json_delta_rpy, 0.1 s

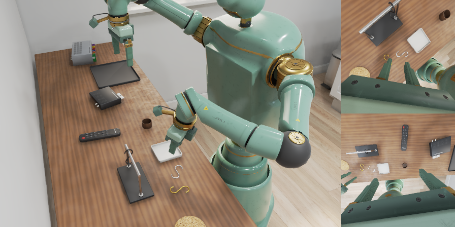R 487 -175 379, 0 0 -100, 0 -100 0, 110. L 456 138 176, 5 -28 -96, -87 -49 10, 34. Camera 849 803 856, -40 -71 -58, -87 50 -1

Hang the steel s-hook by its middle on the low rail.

{"left": {"position": {"x": -3.2, "y": -5.7, "z": -13.1}, "rotation": {"roll": -0.8, "pitch": -0.7, "yaw": -3.8}, "grip": 0.23}}
